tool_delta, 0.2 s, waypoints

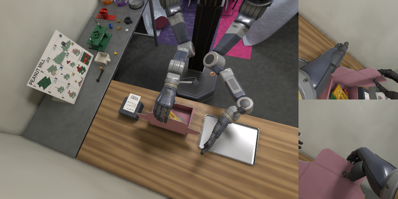R -28 733 192, -22 74 -63, -25 -67 -70, 30, tips 15 23 124, 21 68 125, 4 68 125, -12 69 122, -28 71 109. L 118 784 142, -99 12 8, 5 -22 97, 30, tips 56 -104 74, 26 -143 96, 4 -154 102, -18 -145 97, -40 -123 85. Base. Camera 1008, -13 92 36, 99 14 0

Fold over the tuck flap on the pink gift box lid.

R500498500499501500492t500504500i500495500m500495500r500495500l500495500 L505483509501499500499t500500501i500500500m500501500r500501501l500501501 B500501500
